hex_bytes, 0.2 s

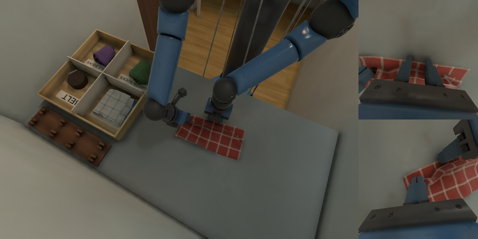R 4 702 290, 46 86 21, 81 -31 -50, 2. L 121 714 288, 0 100 -2, 94 0 -34, 33. Base. Camera 731, -4 93 37, 100 4 0

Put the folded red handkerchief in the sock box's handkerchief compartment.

800800800800800800FFF8018008008037F0804A6E800800800
